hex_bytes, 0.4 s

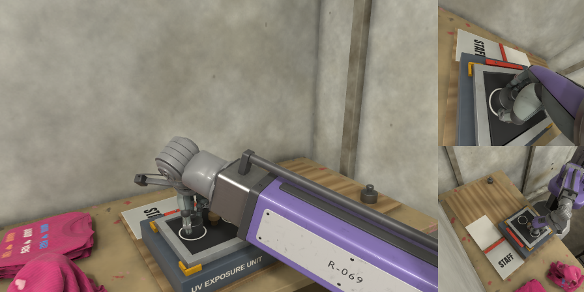R -80 412 661, 0 100 0, 16 0 99, 47, tips 16 12 123, 24 74 123, 6 74 123, -8 28 64, -17 31 56. Base. Camera 531, -1 33 94, 100 4 0

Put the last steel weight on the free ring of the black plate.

7138CB5D68008008004977FB79E7FB7F38A27FE8018A780180180C8447FA804878800800800
